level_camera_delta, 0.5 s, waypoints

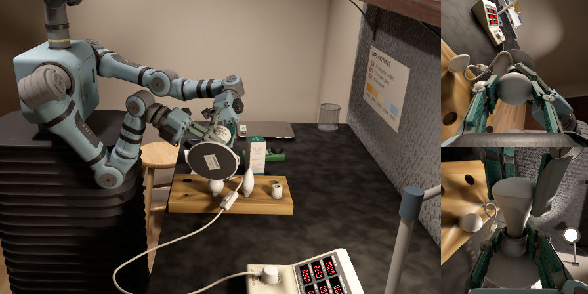R -11 469 1033, 84 46 -29, 37 -88 -30, 45. L 6 449 1101, -18 30 -93, -46 -87 -19, 60. Camera 646, 1 40 91, 100 -2 0

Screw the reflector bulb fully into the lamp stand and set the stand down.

R500499501500500499485 L499499499477539381496
